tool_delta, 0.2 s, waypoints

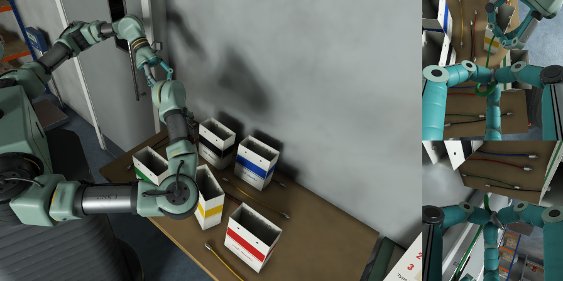R -87 615 741, 1 85 52, -95 18 -27, 10, tips 0 -13 131, 13 8 132, -11 3 131. L -144 525 833, 49 67 -56, -29 -48 -83, 6, tips 0 12 133, 10 -5 132, -9 -4 132. Base. Camera 1801, 4 68 73, 100 -6 0

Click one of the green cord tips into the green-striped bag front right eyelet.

R455531550516509470490t500503498i492495495m504500497 L522515460475503453502t500483487i476513478m524512478 B500500500
